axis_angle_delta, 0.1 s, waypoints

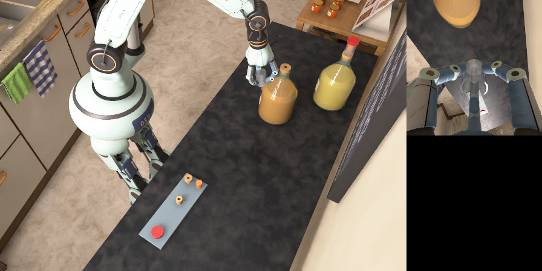R 486 199 1075, 17 6 -98, 57 -82 5, 30, tips 0 -23 145, 20 12 145, -20 12 146. Base. Camera 705 -703 1945, -27 54 -80, 90 44 0

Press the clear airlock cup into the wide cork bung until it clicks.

position: 2.3 7.7 1.1; rotation: -0.07 1.00 -0.04 2.9; gripper: 1.6; thumb: 0.0 2.8 -1.6; index: -3.5 -2.0 -2.6; middle: 3.5 -2.2 -2.8
base: 0.0 0.0 0.0
